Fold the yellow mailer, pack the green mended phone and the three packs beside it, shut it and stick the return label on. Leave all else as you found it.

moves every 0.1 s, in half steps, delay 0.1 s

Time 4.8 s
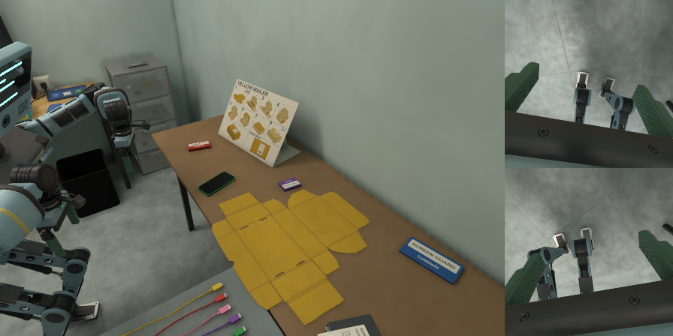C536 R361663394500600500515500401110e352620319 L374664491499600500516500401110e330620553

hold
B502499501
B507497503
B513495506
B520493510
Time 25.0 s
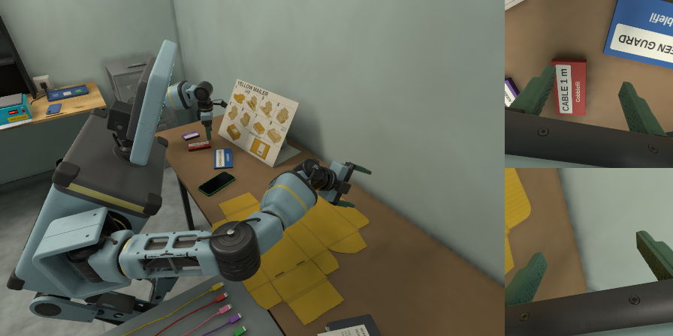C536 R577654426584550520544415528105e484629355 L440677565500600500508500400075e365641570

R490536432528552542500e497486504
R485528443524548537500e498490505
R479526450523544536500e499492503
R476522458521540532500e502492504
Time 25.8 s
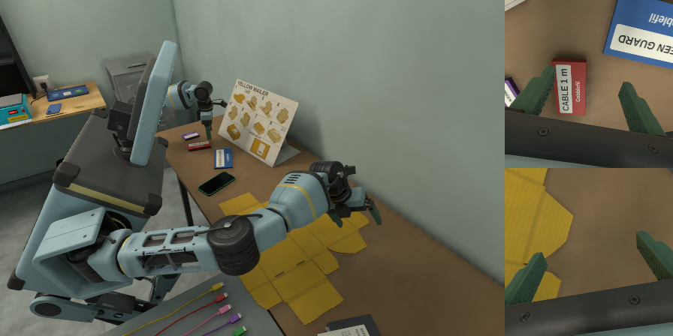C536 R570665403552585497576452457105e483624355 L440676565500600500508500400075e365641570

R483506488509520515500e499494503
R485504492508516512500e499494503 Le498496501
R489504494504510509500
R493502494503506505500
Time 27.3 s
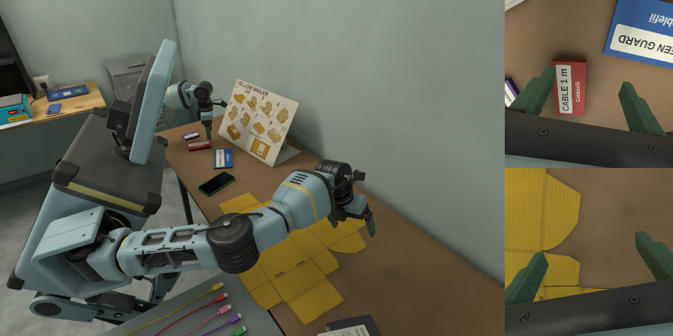C536 R565666400538592497573468439095e483623356 L440676565500600500508500400075e365640570

R488512492502508510500 L546502432497492499500
R487514491503510512500 L556502417497490499500
R483514492506510513500 L558504411497488499500
R482516491506510513500 L557504409497490499500
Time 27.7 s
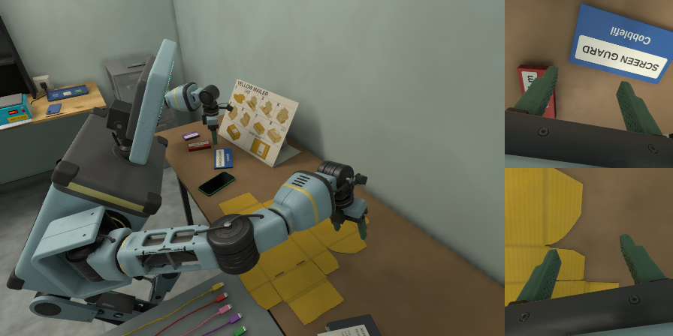C536 R562668398532595497571474434070e483624355 L449677551500600499514499401070e376638571

R480518490505512515500 L557502409497490499500
R480518490505512515500 L558502411497490499500
R482516491507512515500e503506496 L560502410497490499500e591486482
R482518489507512515500 L560504410497488499500e592482475
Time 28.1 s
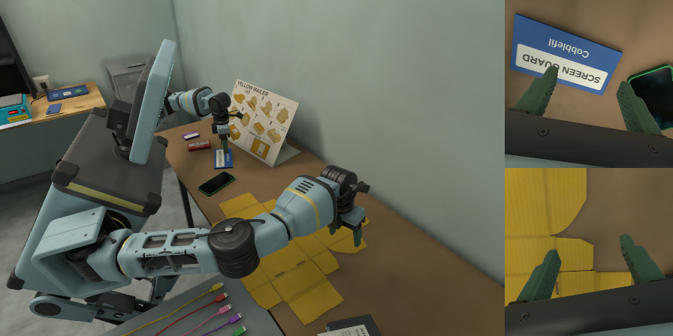C536 R558672396521598499567484427070e483626354 L462677531501600498522498402070e395637570

R480518490505512515500 L560502410496488497500
R480518490505512515500 L558502411496490497500
R480518490507512515500 L558504411497490499500
R480516490507514515500 L558504411497490499500
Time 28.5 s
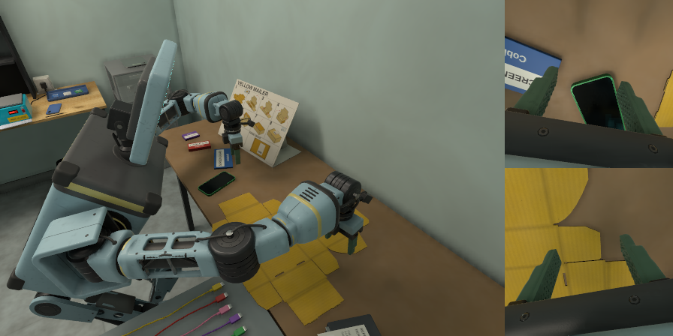C536 R554676394510599501561495421070e483628353 L475678512502600496530496405070e415634563

R482518491505512515500 L557504409497490499500e579488448
R483520492504510514500 L558502411497490499500
R486522493504508509500 L558502411497488499500
R490520493503506507500 L558502411496488497500
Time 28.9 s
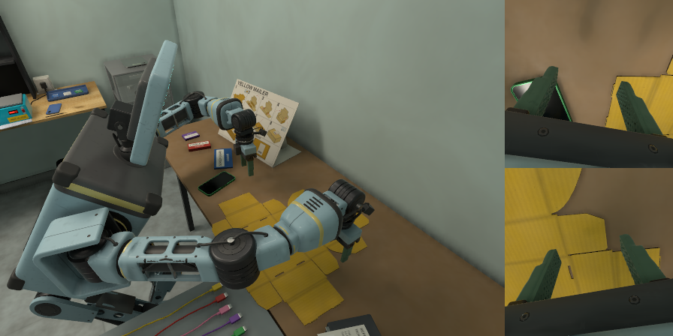C536 R550680392500600505553504416070e483631351 L487679492502600495538495407070e434632551

R491524495503506505500 L558502411496490497500
R495526498502504504500 L559504413497490499500e558494425
R497528499 L554508417499490498500
R500526500501500502500 L547512430499492498500
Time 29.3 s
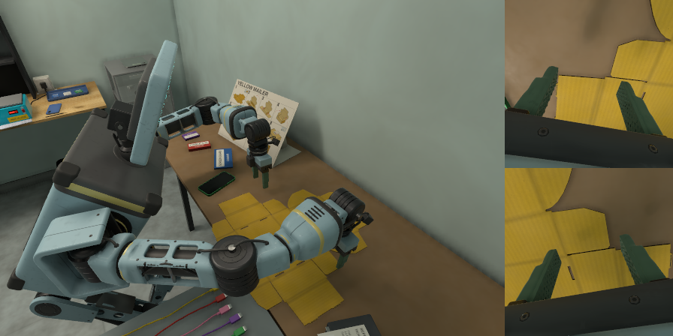C536 R548685391496600507549508413070e483634349 L500680473503600493545493411070e448632535

R500526500 L531526453499494498500
R500524500 L519536474
R498520501e502502499 L508542488
R500516500 L503542496
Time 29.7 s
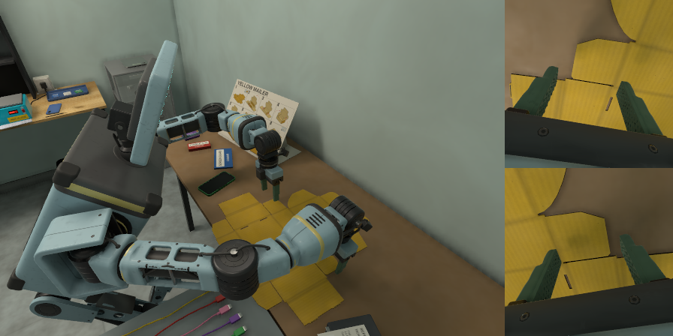C536 R548691391495600508549509414070e484637349 L507685461504600493549492413070e455634524

R500510500 L500534500
R500508500 L501522502
L499510503
hold
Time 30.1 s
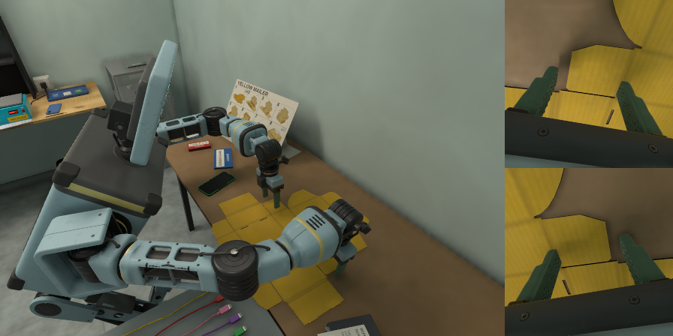C536 R548694391495600508549509414070e484637349 L508692461504600493549492413070e456638524

L500500500
hold
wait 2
R500506500 L499506498
R500514500 L499514498
